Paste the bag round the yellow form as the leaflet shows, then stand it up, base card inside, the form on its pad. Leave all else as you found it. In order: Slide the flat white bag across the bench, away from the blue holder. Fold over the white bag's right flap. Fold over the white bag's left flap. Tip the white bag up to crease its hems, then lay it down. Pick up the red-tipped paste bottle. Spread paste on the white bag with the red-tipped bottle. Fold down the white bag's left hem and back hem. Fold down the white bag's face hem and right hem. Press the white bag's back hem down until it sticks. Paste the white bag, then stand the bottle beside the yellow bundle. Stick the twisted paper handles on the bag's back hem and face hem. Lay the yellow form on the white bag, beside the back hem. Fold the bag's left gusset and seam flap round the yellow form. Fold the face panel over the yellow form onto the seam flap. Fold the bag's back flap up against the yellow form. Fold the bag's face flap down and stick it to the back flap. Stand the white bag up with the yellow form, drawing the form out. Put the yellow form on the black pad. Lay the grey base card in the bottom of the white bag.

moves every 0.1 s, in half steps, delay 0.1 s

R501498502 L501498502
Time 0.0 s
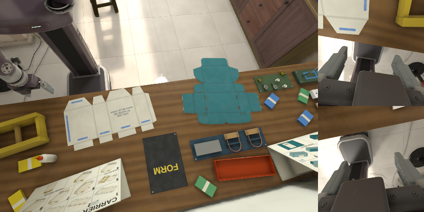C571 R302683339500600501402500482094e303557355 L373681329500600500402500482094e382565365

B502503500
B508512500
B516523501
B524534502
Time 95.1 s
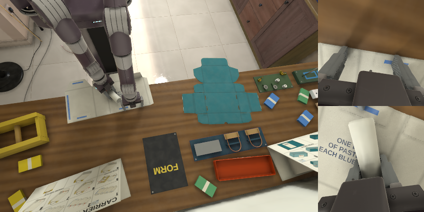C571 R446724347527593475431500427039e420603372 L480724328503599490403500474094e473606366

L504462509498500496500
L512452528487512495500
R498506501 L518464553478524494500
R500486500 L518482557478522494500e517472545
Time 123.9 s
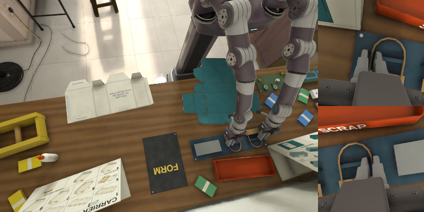C571 R618720275509587452402500481003e594625354 L670718283509587452402500480003e663627367

hold
hold
hold
R497476503 L496476506
R492458512 L493458518501502502500
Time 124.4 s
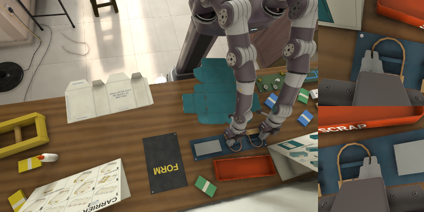C571 R617718275509587452402500481002e594623354 L670717283509587452402500480002e662625367

R468466542506496499500 L485466550506504508500
R447486573512492497500 L476486582510506513500
R429498589510496498500 L474498601507504510500
R422504592505500502500 L473504603
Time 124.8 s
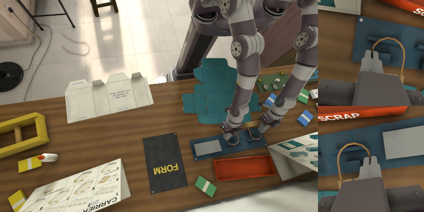C571 R608714288512589457402503478002e589607354 L666713297502589455402494484002e663609370

R419506596500502504500 L472504606499502503500
R418506594495502504500 L470504607496502502500
R418504592493504505500 L469504605494502502500
R418506594493506503500 L471504604492502501500
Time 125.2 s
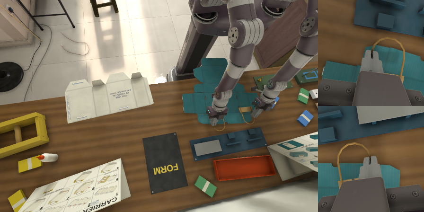C571 R591715308509588454402500480002e581598358 L660714320500588453401492485002e660600377

R420506593496506500500 L474506602497498493500
R428506585501504497500 L481506597504494485500
R455504557 L490504563505496487500
R485502522502500499500 L498500520
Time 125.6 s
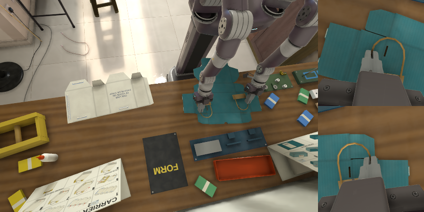C571 R577716325509588453402501482002e571596361 L655715339507588452401499483002e653597381

hold
Re497498484 L503500501
hold
hold
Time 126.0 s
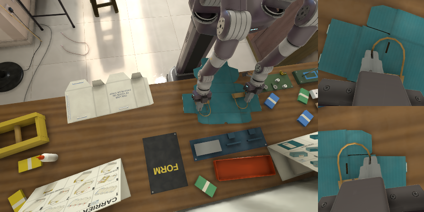C571 R577716325509588453402501482002e571596360 L655715339507588453401499483002e653597381

hold
B500497500
B499491501
B498484501
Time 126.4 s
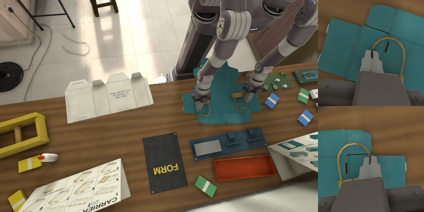C571 R576716325509588453402501482002e569596360 L654715339507588453402499483002e651597381

B498479501
B498473502
B497467502
B496461502
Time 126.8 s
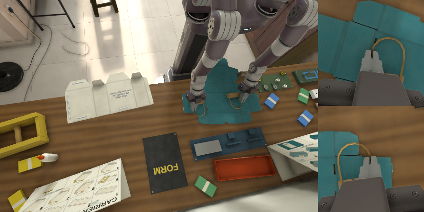C571 R565716324510588453402501482002e558596359 L643715338507588453402499482002e640597380

B496456503
B496452503
B495446503
B495442504
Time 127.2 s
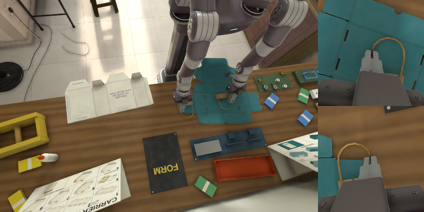C571 R545716322510588453402501481002e538596357 L623715336508588453402499481002e619597379

B495438504
B494436504
B494433504
B494431504
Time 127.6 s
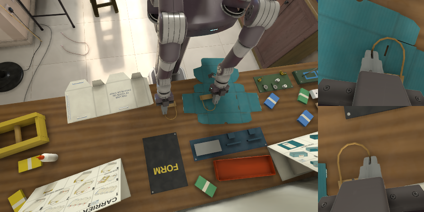C571 R518716318511588454402501480002e511596353 L596715334508588453402499480002e592597376

B494429505
B493428505
B493428504
B494428504
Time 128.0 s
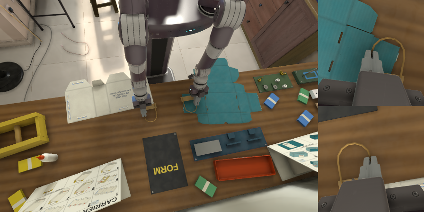C571 R488716314511588454402501478002e481596349 L566715331509588453402499479002e562597373

B494428505
B494429505
B494431504
B494433504
